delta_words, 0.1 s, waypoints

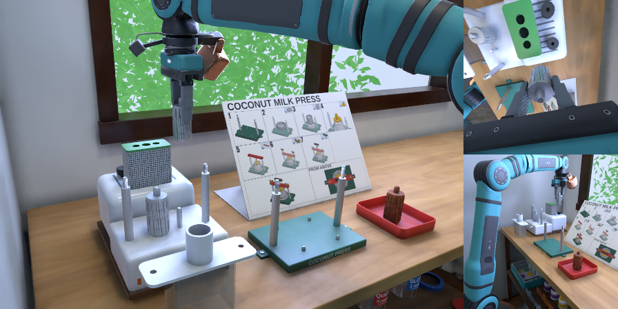R -101 174 778, 0 100 1, -50 -1 87, 39. Camera 1265, 1 32 95, 100 -2 0

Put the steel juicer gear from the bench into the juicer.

R right 9 up 30 near 107 ccw 2 close 10
